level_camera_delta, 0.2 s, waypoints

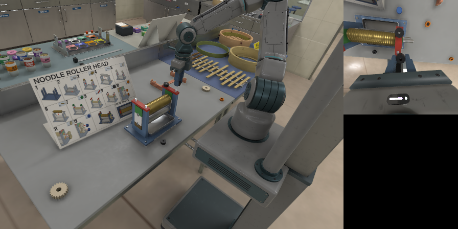R 91 491 848, 0 100 0, 51 -1 86, 25. Base. Camera 717, 8 63 77, 99 -12 0

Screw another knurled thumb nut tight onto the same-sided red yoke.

R495514493500492500476 B500500500
